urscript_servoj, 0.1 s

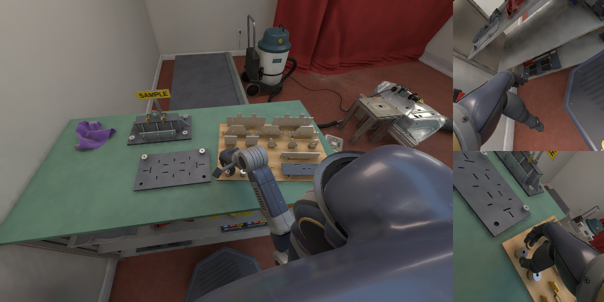R joints -8 -5 12 120 4 -78 -4, 413 -210 915, 0 0 -100, 100 2 0, 33, tips 16 23 124, 23 71 125, 6 71 125, -10 40 66, -21 39 59. L joints -26 -31 8 37 17 30 4, 91 271 523, 0 0 -100, -100 0 0, 96, tips 15 12 123, 21 -106 124, 4 -106 125, -13 -107 122, -28 -104 102. Torso joints 651. Base. Head -28 52. Camera 97 -35 1505, 54 -29 -79, -47 -88 0
servoj([-0.1418, -0.0789, 0.2094, 2.0957, 0.0663, -1.3693, -0.0740]) # right
rq_move(167) # right
set_thumb([0.016, 0.023, 0.124]) # right
set_index([0.023, 0.071, 0.125]) # right
set_middle([0.006, 0.071, 0.125]) # right
set_ring([-0.010, 0.040, 0.066]) # right
set_little([-0.021, 0.039, 0.059]) # right
servoj([-0.4557, -0.5468, 0.1338, 0.6429, 0.2906, 0.5297, 0.0655]) # left
rq_move(0) # left
set_thumb([0.015, 0.012, 0.123]) # left
set_index([0.021, -0.106, 0.124]) # left
set_middle([0.004, -0.106, 0.125]) # left
set_ring([-0.013, -0.107, 0.122]) # left
set_little([-0.028, -0.104, 0.102]) # left
set_torso([0.651])
set_base([0.000, 0.000, 0.0000])
set_head([-0.4887, 0.9139])

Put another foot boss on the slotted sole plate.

servoj([-0.1403, -0.1111, 0.2078, 2.0683, 0.0726, -1.3113, -0.0752]) # right
set_thumb([0.015, 0.023, 0.124]) # right
set_index([0.023, 0.070, 0.125]) # right
set_head([-0.4867, 0.9139])
